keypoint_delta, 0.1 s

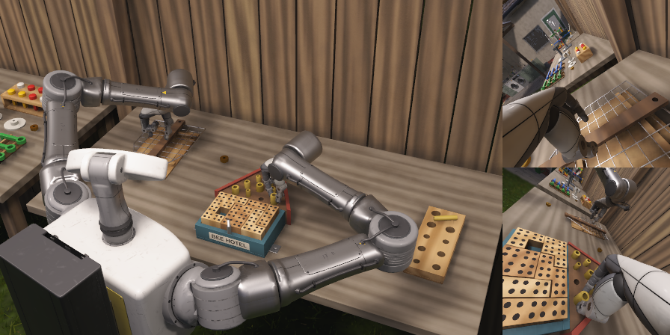R 16 1112 1361, 0 100 -2, -56 2 83, 7, tips 16 34 134, 17 66 136, 7 49 68, -11 46 60. L -348 1118 1697, 0 100 0, 95 0 -32, 25, tips 14 -22 134, 17 -79 136, 6 -47 80, -11 -44 71. Base. Camera 1188, -3 60 80, 100 4 0

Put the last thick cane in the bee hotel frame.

R499508499503500497498500505t500500500i500501500m500500500r500499501 L500500500504500498496500501t500500501i500500500m500500500r500500500
